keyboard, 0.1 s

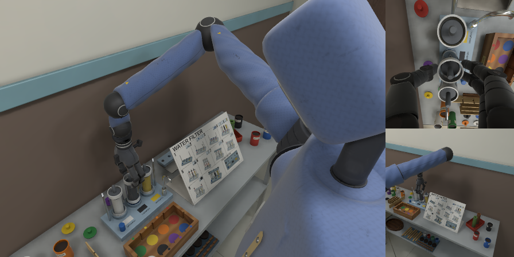R -251 789 737, 0 100 0, 76 0 -65, 49, tips 0 -36 176, 15 35 178, -15 36 178. Base. Camera 1822, 1 58 81, 100 -2 0

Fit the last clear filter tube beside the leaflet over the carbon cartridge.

> f2 x15
